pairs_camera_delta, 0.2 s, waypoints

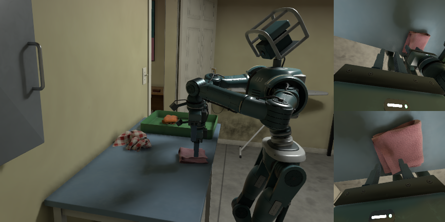R 136 187 1319, -1 93 36, 8 -35 93, 50. L 107 101 1142, -1 91 41, 9 -40 91, 26. Base. Camera 561, 2 -97 -25

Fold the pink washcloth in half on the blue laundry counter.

R: position x=-1 y=+9 z=+6 rotation rx=-3.2 ry=-0.1 rz=+0.1 grip=-14 | L: position x=+0 y=+0 z=+0
